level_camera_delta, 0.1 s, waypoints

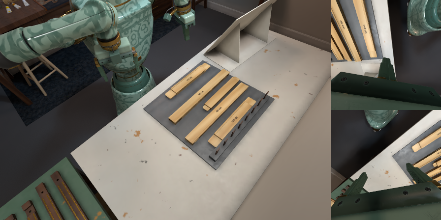R -195 459 490, 0 100 -1, 94 0 34, 110. L 64 519 772, 14 99 -6, -38 11 92, 0. Base. Camera 688, -6 82 57, 100 7 0

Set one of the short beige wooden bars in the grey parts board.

R500500500 L528497500502508480501 B500500501
